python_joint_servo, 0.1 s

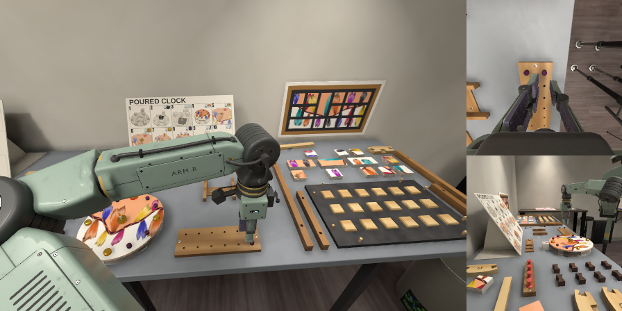R joints -63 108 70 133 -117 -92 14, 541 -46 938, -1 1 -100, -100 -5 1, 20. Torso joints 614. Base. Camera 245 -2 1363, 83 -2 -55, -2 -100 0
arm.servo_j([-1.104, 1.889, 1.216, 2.316, -2.045, -1.611, 0.246])
arm.gripper.move(0.020)
torso.move(0.614)
base.move(0.000, 0.000, 0.000)

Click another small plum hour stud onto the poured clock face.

arm.servo_j([-1.068, 1.882, 1.243, 2.322, -2.021, -1.591, 0.208])
